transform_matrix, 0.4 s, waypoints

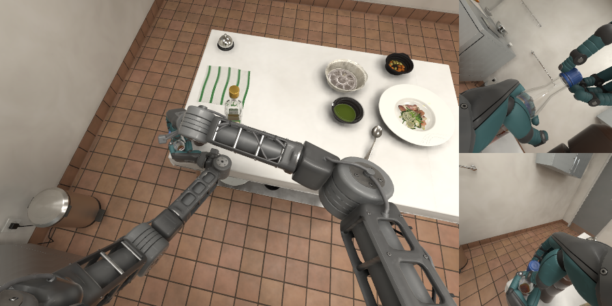R 471 250 178, -18 25 -95, 83 56 -1, 17, tips 21 33 124, 21 67 125, 4 62 124, -12 60 122. L 506 291 81, 76 65 2, 65 -76 1, 2, tips 16 -12 124, 20 -28 97, 6 -31 91, -9 -29 89. Base. Head 11 69. Camera 215 11 777, 35 7 -93, 20 -98 0
right matrix: -0.531 0.828 -0.183 0.471 0.789 0.561 0.251 0.250 0.310 -0.011 -0.951 0.178; gripper: 0.017; thumb: 0.021 0.033 0.124; index: 0.021 0.067 0.125; middle: 0.004 0.062 0.124; ring: -0.012 0.060 0.122
left matrix: -0.017 0.648 0.762 0.506 -0.005 -0.762 0.648 0.291 1.000 0.007 0.016 0.081; gripper: 0.002; thumb: 0.016 -0.012 0.124; index: 0.020 -0.028 0.097; middle: 0.006 -0.031 0.091; ring: -0.009 -0.029 0.089
base: 0.000 0.000 0.000
head: 0.200 1.202

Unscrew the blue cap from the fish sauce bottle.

right matrix: -0.624 0.751 -0.216 0.469 0.716 0.661 0.227 0.249 0.313 -0.013 -0.950 0.179; gripper: 0.002; thumb: 0.010 0.068 0.106; index: 0.020 0.044 0.117; middle: 0.005 0.053 0.121
left matrix: -0.015 0.638 0.770 0.502 -0.019 -0.770 0.637 0.289 1.000 -0.005 0.023 0.075; gripper: 0.000; thumb: 0.013 -0.016 0.125; index: 0.020 -0.025 0.094; middle: 0.006 -0.029 0.086; ring: -0.009 -0.025 0.081
